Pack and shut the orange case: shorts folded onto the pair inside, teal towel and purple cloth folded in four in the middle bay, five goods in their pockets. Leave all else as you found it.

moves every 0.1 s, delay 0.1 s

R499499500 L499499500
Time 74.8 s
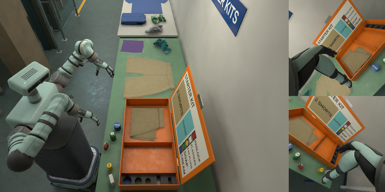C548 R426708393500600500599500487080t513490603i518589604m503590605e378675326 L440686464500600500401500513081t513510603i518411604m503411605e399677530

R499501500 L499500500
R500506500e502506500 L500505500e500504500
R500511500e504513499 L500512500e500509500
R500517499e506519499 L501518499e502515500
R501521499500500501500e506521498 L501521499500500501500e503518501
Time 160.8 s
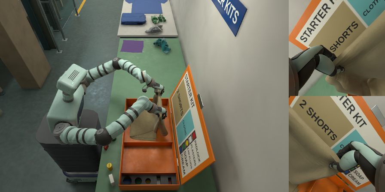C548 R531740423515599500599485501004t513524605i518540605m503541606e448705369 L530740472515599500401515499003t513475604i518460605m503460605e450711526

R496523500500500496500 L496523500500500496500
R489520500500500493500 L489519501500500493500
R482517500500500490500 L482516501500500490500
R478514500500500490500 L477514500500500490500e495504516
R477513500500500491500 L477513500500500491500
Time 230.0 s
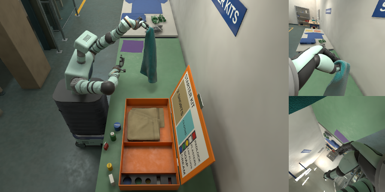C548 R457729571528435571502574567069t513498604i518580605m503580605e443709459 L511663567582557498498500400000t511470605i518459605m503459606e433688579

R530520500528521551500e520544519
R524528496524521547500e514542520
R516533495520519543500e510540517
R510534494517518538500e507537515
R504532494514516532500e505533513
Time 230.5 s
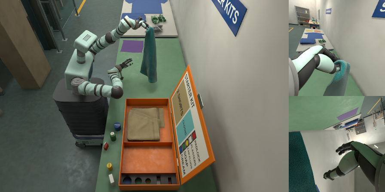C548 R475742569595475519486521597069t513498604i518580605m503580605e453731470 L511662567582557498498500400000t511470605i518459605m503459606e433688580

R499527495510514527500e503527510
R497522496507511522500e501522509
R496517497505508516500e500516506
R496511498503505510500
R497504499501503504500
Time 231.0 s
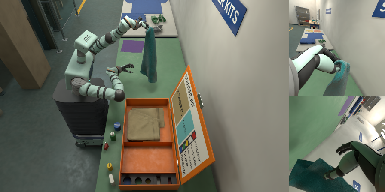C548 R476758565598519496504502600069t513498604i518580605m503580605e454745476 L511663567582557498498500400000t511470605i518459605m503459606e433688579

hold
R499498501500500500500
hold
hold
R499499500
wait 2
R506500502t500506500i500495500m500495500
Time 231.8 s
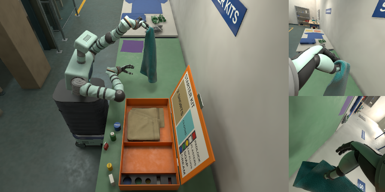C548 R475760565596526493508500600069t513498604i518580605m503580605e454747476 L511663567582557498498500400000t511470605i518459605m503459606e433688579

R513502503i500494500
R517504503t500506500i500494500m500495500
R520504502t500506500i500494500m500495500
R522504501t500502500i500498500m500499500
R522503501t500513500i500492500m500496500e499495496
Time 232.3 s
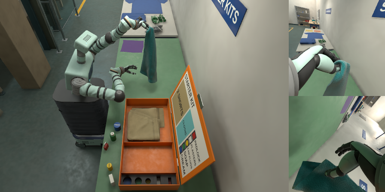C548 R483762566596526492508500600057t513504604i518573605m504575605e454746475 L511663567582557498498500400000t511470605i518459605m503459606e433688579

R521503500t500502500i500499500m500498500e499494497
R520502500t500510500i500493500m500496500e500496498
R518501500501500500500t500497500i500502500m500499500e500498498
R516500499
R509499499500500500500
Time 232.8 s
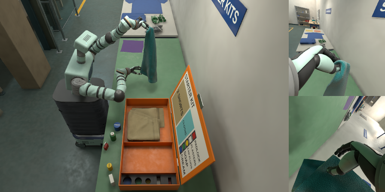C548 R494765566596526492508500600044t513512604i518568605m504571605e454744474 L511663567582557498498500400000t511470605i518459605m503459606e433688580

hold
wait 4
R498499501
hold
R498498501
hold
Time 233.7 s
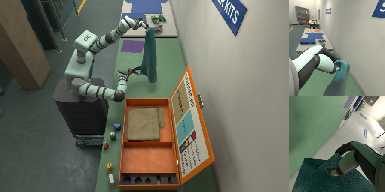C548 R497765566596526492508500600049t513509604i518570605m504571605e454744474 L511663567582557498498500400000t511470605i518459605m503459606e433688580

hold
Rt500505500i500495500m500495500
hold
Rt500505500i500495500
Rt500504500i500495500m500495500
Rt500504500i500495500m500495500
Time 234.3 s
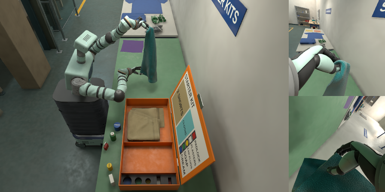C548 R497765566596526492508500600040t513513604i518566605m504566605e454744474 L511663567582557498498500400000t511470605i518459605m503459606e433688580

Rt500504500i500495500
Rt500504500i500495500m500496500
Rt500504500i500495500m500496500
Rt500504500i500495500m500496500
Rt500504500i500495500m500496500
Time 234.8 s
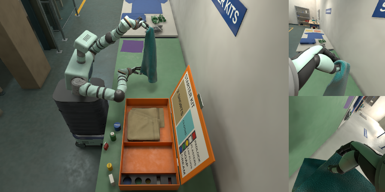C548 R497765566596526492508500600028t513518605i518558605m504560605e454744474 L511663567582557498498500400000t511470605i518459605m503459606e433688580

Rt499504500i500495500m500496500
Rt499504500i500495500m500496500
Rt500505500i500495500m500496500
Rt500505500i500495500m500496500
Rt500505500i500495500m500496500
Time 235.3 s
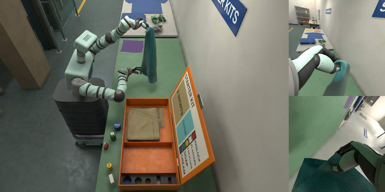C548 R497765566596526492508500600017t513524605i518552605m504554605e454744474 L511663567582557498498500400000t511470605i518459605m503459606e433688580

Rt500505500i500495500m500496500
Rt500505500i500495500m500496500
Rt500505500i500494500m500495500
Rt500505500i500494499m500495500
Rt500506499i500493498m500495500
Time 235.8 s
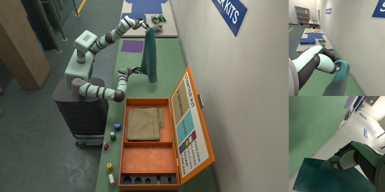C548 R497765566596526492508500600003t513530605i518545606m504548605e454744474 L511663567582557498498500400000t511470605i518459605m503459606e433688580

Rt500507499m500495500
Rt500504499i499498499m500495500
Rt500503499m500495500
Rm500494500
Rt502520493i499488496m500495497
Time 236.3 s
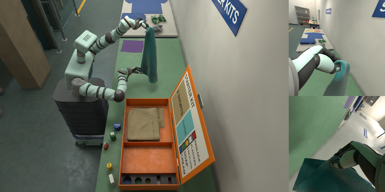C548 R497765566596526492508500600001t512530606i518544606m504543606e454744474 L511663567582557498498500400000t511470605i518459605m503459606e433688580

Rt505535482i498479489m501491493
Rt507545471i497471482m501486489
Ri496472482
Rm503486492
Rm502485491
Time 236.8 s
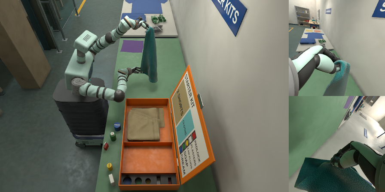C548 R497765566596526492508500600000t511533605i518541605m503542605e454744474 L511663567582557498498500400000t511470605i518459605m503459606e433688580

hold
hold
hold
hold
hold
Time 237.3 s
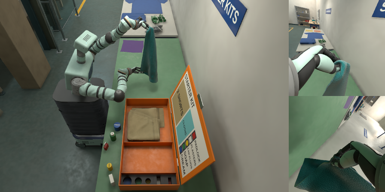C548 R497765566596526492508500600000t511533605i518541605m503542605e454744474 L511663567582557498498500400000t511470605i518459605m503459606e433688580

hold
hold
hold
hold
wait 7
R498497497497498500500 L497502502502504501500e513513506
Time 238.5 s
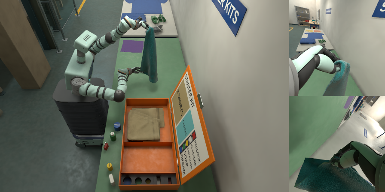C548 R497765566596526492508500600000t511533605i518541605m503542605e454744474 L511663567582557498498500400000t511470605i518459605m503459606e433688580

R497495493495496501500 L497502510504507502500e524525512
R497495491494495501500 L498501518503507502500e522527513
R497494491494495501500 L498502519503506501500e519522512
R496493490494495501500 L498503517505507502500e515520512
R496491489493495501500 L497502516506508502500e513518511
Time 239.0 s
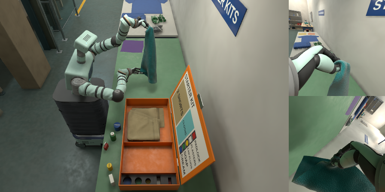C548 R497763562596527498500509600000t511533605i518540605m503542605e453737468 L511664573580560492485506401000t511470605i518459605m503459606e443699585

R496492489493494502500 L497504516506509502500e513518512
R498491489493494502500 L497504516505509502500e511516511
R498491488492494501500 L497505517505509502500e510515511
R497491487491493501500 L498505517506510503500e508516513
R498488487491493502500 L498504518507511503500
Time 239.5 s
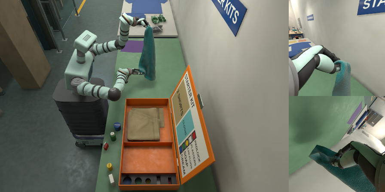C548 R495759555596529505488523596000t511534605i518540605m503542605e449726461 L510667581575565485467516407000t511470605i518458605m503459606e449709591

R498488486491493502500 L496504518506511503500
R498489486491493502500 L496506518506511503500
R499487486491493502500 L497506518507511503500
R499487485491492501500 L498507518508510502500
R499486484491492501500 L498507518509510501500
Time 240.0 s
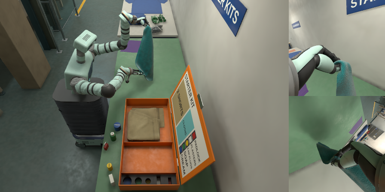C548 R495753547593533513474539588000t511534605i518540605m503542605e442711455 L509671591567571479447525419000t511471605i518458605m503459606e452716599

R500484483491492500500 L496508518510510500500
R501483482490492499500 L495508519510509499500
R502482481490492499500 L495509519510509499500e502515531
R502481481490492499500 L495509518511509499500e500514535
R502481482490492500500 L496510518511509499500e498514533
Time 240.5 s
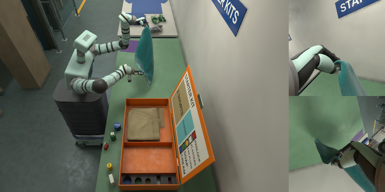C548 R496745537591535521462553575000t511534605i518540605m503542605e432696451 L508677601564575482435541436000t511470605i518458605m503459606e454723613

R502480482491492500500 L495510517510509499500e496515530
R502480483491492499500 L494512516510509499500
R502480484490492499500 L494512515510509499500
R503480486490492500500 L496512514510509499500
R503480488491492500500 L496513513510509499500
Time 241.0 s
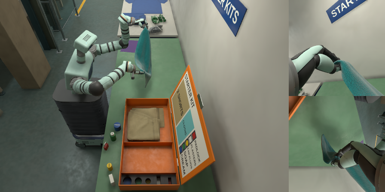C548 R498734528588539529452566558000t511534604i518540605m503542605e427697446 L506684610563576487427553458000t512470605i518458605m503459606e452732629

R503481490492492498500 L496514511509507498500
R502481492491491497500 L495514509509505497500
R502481492491491497500e502494507 L495515508508504496500
R503482492492492497500 L496516508507504496500
R503482494492493497500 L496516507507504496500
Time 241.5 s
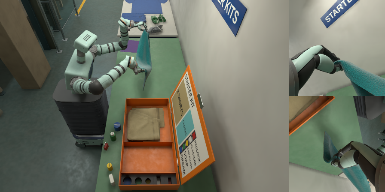C548 R500725523584541536447575539000t511534604i518540605m503542605e427695447 L505692615566575492426562475000t512470605i518458605m503459606e448742639

R503482494492493497500 L496517506507503496500
R503483495492493497500 L496517506507503497500
R503483495492493497500 L496517505506503497500
R503483496493493497500 L497516504506503496500
R503485497494493498500 L497515504506503497500
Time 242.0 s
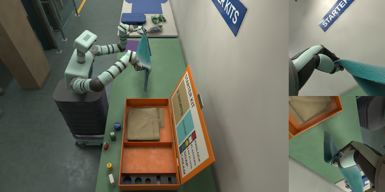C548 R502716520580542542447582519000t511534604i518539605m503542605e428693451 L504703619571571498429570489000t512470605i518458605m503459606e442754646

R502485497494494498500 L497515503505503497500
R502486498494495498500 L497514502505503497500
R501491499497497498500 L497507501
hold
hold
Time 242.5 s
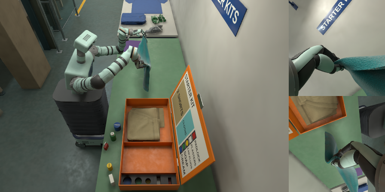C548 R504710519577544546448585505000t511534604i518539604m503542605e430691454 L503711621574567500433574499000t512470605i518458605m503459606e436763651

hold
hold
L499498499
R499499499 L500498498
hold
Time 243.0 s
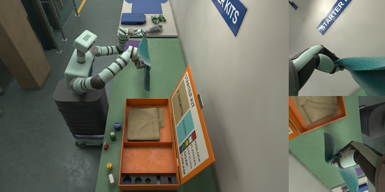C548 R504710519577544546448586505000t511534604i518539604m503542605e430691454 L503710620574567500433574499000t512470605i518458605m503459606e437763650

hold
hold
hold
hold
hold
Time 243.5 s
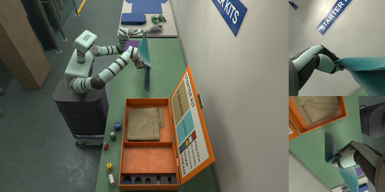C548 R504710519577544546448586506000t511534604i518539604m503542605e430691454 L503710620574567500433574499000t512470605i518458605m503459606e437763650

L499498499
hold
hold
hold
L498498500
hold
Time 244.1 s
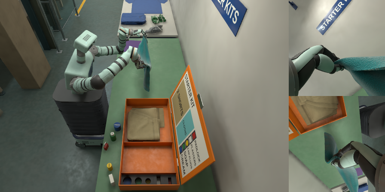C548 R504710519577544546448586506000t511534604i518539604m503542605e430691454 L503710620574567500433574499000t512470605i518458605m503459606e437763650

hold
hold
hold
hold
L498497499e491489518
Le478473538
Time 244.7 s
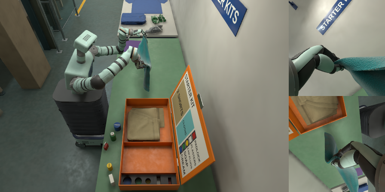C548 R504710519577544546448585506000t511534604i518539604m503542605e430691454 L503710620574567500433574499000t512470605i518458605m503459606e437763650

Le471464543
Re500498503 L498498500500501499500e470459537
Le470457529
L498497499e472455521
Le474457515
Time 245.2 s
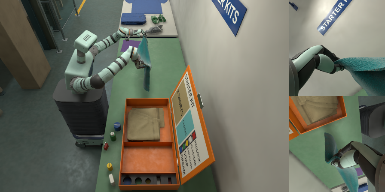C548 R504710519577544546448586506000t511534604i518539604m503542605e429690455 L503710620574567501433574499000t512470605i518458605m503459606e422743670

L499498499e477461510
Re503501502 Le481464505
Le485470501
Le488474499
Le491479498
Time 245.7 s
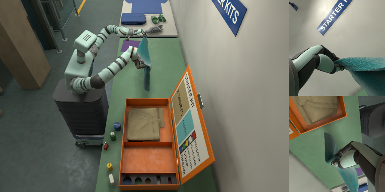C548 R504710519577544546448586506000t511534604i518539604m503542605e429690455 L503710620574567500433574499000t512470605i518458605m503459606e410722674

Le492482498
Le494484497
Le495484496
Le496486496
R498498499 L498498499501500500500
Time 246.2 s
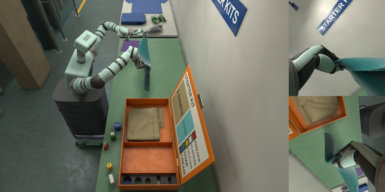C548 R504710519577544546448585506000t511534604i518539604m503542605e429690455 L503710620574567500433574499000t512470605i518458605m503459606e404711673

hold
hold
hold
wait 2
R493500508 L494501509
R488502517499500500500 L489504519500500501500
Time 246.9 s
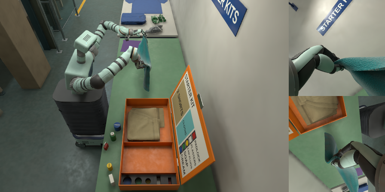C548 R504710519577544546448586506000t511534604i518539604m503542605e429690455 L503710620574567500433574499000t512470605i518458605m503459606e403709673

R485503521 L487505523
R484504522 L487505523
R484506521499499499500 L486507523500500501500
R484507520e500495507 L486508522
R483508519 L485509521
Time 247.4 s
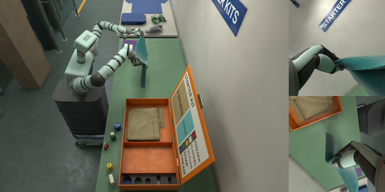C548 R496714531578544545449586504000t511534604i518539604m503542605e429689457 L496715633573568500432573499000t512470605i518458605m503459606e391712677

R481509519 L484511521500500501500
R481510518499499500500 L483512520501500502500
R481511517 L482512519
R480513515 L482513516500500501500e477507501
R479514512500499499500 L481515514e478508500
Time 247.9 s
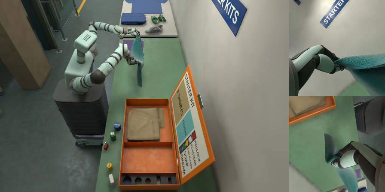C548 R486720542578544545449586502000t511534604i518539604m503542605e429686460 L487722645572569501431572499000t512470605i518458605m503459606e375715679

R478515510499499499500 L480515511500500501500
R478515507 L480516508500500502500
R478517504e498497501 L479518505
R477518502499499500500 L478519502501500501500
R474520500 L475521500
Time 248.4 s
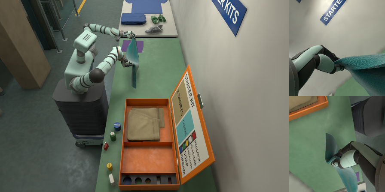C548 R474730547578544545450587501000t511534604i518539604m503542605e428684461 L476733650571571500429571499000t512470605i518458605m503459606e361719678

R475523499 L475523500
R485524498500500501500 L485522499500500502500
R498523499 L498522499500500503500
R514522499499500502500 L514522499500500504500e521506508
R526521499498500503500e516513507 L526520500500500504500
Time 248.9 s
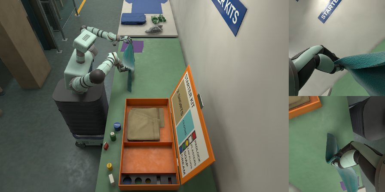C548 R468743547577545545450586500000t511534604i518539604m503542605e429686461 L470746650569572500428569499000t512470605i518458605m503459606e353724676

R528520499498500503500e516514508 L529519499500500505500
R525518499499500502500i497475484e515515507 L526518499500500505500
R523517498499500502500e514514507 L523517498500500505500
R523517498499500502500 L523516498501500505500
R523517499499500502500 L523516499501500505500
